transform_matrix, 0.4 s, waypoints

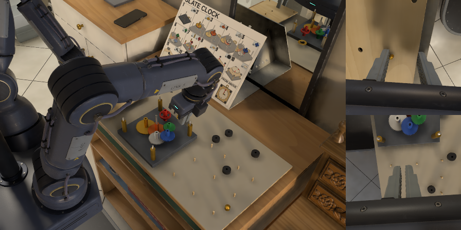R 412 -266 223, -1 26 -97, 100 2 0, 6. L 343 149 37, 23 0 -97, -97 0 -23, 43. Base. Camera -46 -748 914, 46 53 -71, 76 -65 1
right matrix: -0.017 1.000 -0.006 0.412 0.965 0.018 0.260 -0.266 0.260 -0.001 -0.966 0.223; gripper: 0.006
left matrix: 0.004 -0.973 0.230 0.343 -1.000 -0.004 0.000 0.149 0.001 -0.230 -0.973 0.037; gripper: 0.043
base: 0.000 0.000 0.000

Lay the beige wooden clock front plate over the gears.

right matrix: -0.009 1.000 -0.002 0.411 0.967 0.009 0.256 -0.265 0.256 0.000 -0.967 0.223; gripper: 0.008
left matrix: 0.000 -0.974 0.228 0.344 -1.000 0.000 0.000 0.117 0.000 -0.228 -0.974 0.102; gripper: 0.033
